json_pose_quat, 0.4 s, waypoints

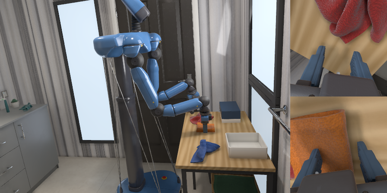R 478 -12 31, -2 21 -98, 8 -97 -21, 63. L 382 317 88, 22 8 -97, -91 -34 -24, 46. Base. Camera 639 -1604 712, -34 91 -25, 94 32 -11
{"right": {"position": [0.478, -0.012, 0.031], "rotation": [0.104, -0.994, -0.043, 0.006], "gripper": 0.063}, "left": {"position": [0.382, 0.317, 0.088], "rotation": [0.096, -0.816, 0.566, -0.071], "gripper": 0.046}, "base": [0.000, 0.000, 0.000]}

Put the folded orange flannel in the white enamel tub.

{"right": {"position": [0.478, -0.012, 0.022], "rotation": [0.104, -0.994, -0.043, 0.005]}}
